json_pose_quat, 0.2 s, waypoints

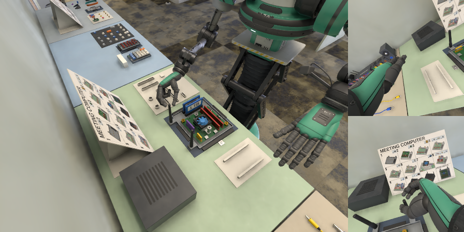R 531 -108 137, 47 61 -64, 80 -60 1, 21, tips 15 29 124, 24 65 125, 6 65 125, -10 41 66, -22 39 59. L 413 329 212, 0 -1 -100, -100 1 0, 30, tips 56 -104 74, 27 -143 97, 4 -153 102, -18 -143 99, -40 -122 86. Base. Camera 846 295 703, -39 -47 -79, -72 69 -5
{"right": {"position": [0.531, -0.108, 0.137], "rotation": [0.187, -0.809, -0.404, -0.383], "gripper": 0.021, "thumb": [0.015, 0.029, 0.124], "index": [0.024, 0.065, 0.125], "middle": [0.006, 0.065, 0.125], "ring": [-0.010, 0.041, 0.066], "little": [-0.022, 0.039, 0.059]}, "left": {"position": [0.413, 0.329, 0.212], "rotation": [0.001, 0.703, -0.712, 0.004], "gripper": 0.030, "thumb": [0.056, -0.104, 0.074], "index": [0.027, -0.143, 0.097], "middle": [0.004, -0.153, 0.102], "ring": [-0.018, -0.143, 0.099], "little": [-0.040, -0.122, 0.086]}, "base": [0.000, 0.000, 0.000]}

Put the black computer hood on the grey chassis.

{"right": {"position": [0.531, -0.108, 0.157], "rotation": [0.187, -0.810, -0.404, -0.382], "index": [0.023, 0.065, 0.125], "little": [-0.021, 0.040, 0.059]}, "left": {"thumb": [0.057, -0.104, 0.075], "index": [0.026, -0.144, 0.097], "middle": [0.005, -0.153, 0.101], "ring": [-0.018, -0.144, 0.098], "little": [-0.040, -0.123, 0.085]}}
